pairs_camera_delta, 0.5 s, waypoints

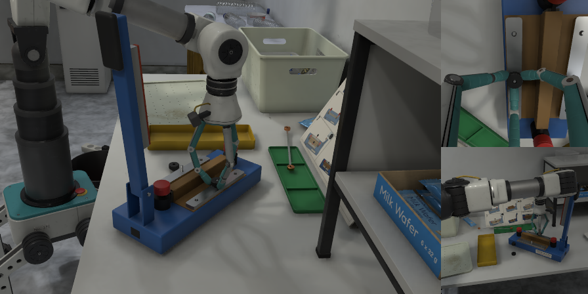R -7 72 973, -4 89 45, -39 -43 81, 20, tips 0 -16 199, 14 9 199, -14 8 199. Base. Camera 1282, 4 -89 -45

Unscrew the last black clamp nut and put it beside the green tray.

position x=+0 y=+0 z=-1 rotation rx=+2.4 ry=-59.4 rz=-30.5 grip=-15 thumb thumb_x=+0 thumb_y=+9 thumb_z=-3 index index_x=-12 index_y=-9 index_z=-5 middle middle_x=+14 middle_y=-5 middle_z=-5 | base forward=+0 left=+0 turn_left=+0.0
